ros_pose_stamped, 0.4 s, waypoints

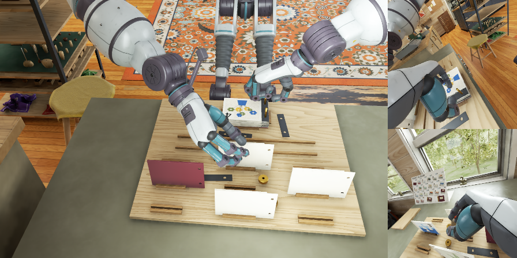R 864 -17 158, 0 77 -64, 100 0 -1, 20, tips 21 38 153, 30 78 154, 6 78 154. L 593 61 70, 1 -4 -100, -2 100 -4, 14, tips 24 -34 133, 27 -82 135, 9 -55 86. Base. Camera 1431 -30 772, -71 -11 -70, -11 99 -5
right_pose: {position: {x: 0.8641, y: -0.0173, z: 0.1583}, orientation: {x: -0.642, y: -0.640, z: -0.296, w: 0.301}}
right_gripper: {position: 0.0199}
right_thumb: {thumb_x: 0.0210, thumb_y: 0.0377, thumb_z: 0.1533}
right_index: {index_x: 0.0302, index_y: 0.0777, index_z: 0.1545}
right_middle: {middle_x: 0.0058, middle_y: 0.0783, middle_z: 0.1542}
left_pose: {position: {x: 0.5932, y: 0.0610, z: 0.0702}, orientation: {x: -0.009, y: 1.000, z: -0.020, w: 0.004}}
left_gripper: {position: 0.0143}
left_thumb: {thumb_x: 0.0244, thumb_y: -0.0338, thumb_z: 0.1334}
left_index: {index_x: 0.0265, index_y: -0.0817, index_z: 0.1349}
left_middle: {middle_x: 0.0089, middle_y: -0.0555, middle_z: 0.0857}
base: {forward: 0.0000, left: 0.0000, turn_left: 0.000}

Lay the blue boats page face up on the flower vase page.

right_pose: {position: {x: 0.8860, y: 0.1218, z: 0.1439}, orientation: {x: -0.644, y: -0.636, z: -0.300, w: 0.302}}
right_thumb: {thumb_x: 0.0212, thumb_y: 0.0377, thumb_z: 0.1533}
right_middle: {middle_x: 0.0058, middle_y: 0.0784, middle_z: 0.1542}
left_pose: {position: {x: 0.6056, y: 0.1702, z: 0.1229}, orientation: {x: 0.003, y: 1.000, z: 0.004, w: -0.001}}
left_gripper: {position: 0.0136}
left_thumb: {thumb_x: 0.0245, thumb_y: -0.0343, thumb_z: 0.1330}
left_index: {index_x: 0.0264, index_y: -0.0823, index_z: 0.1347}
left_middle: {middle_x: 0.0089, middle_y: -0.0542, middle_z: 0.0929}
base: {forward: -0.0001, left: 0.0001, turn_left: 0.000}
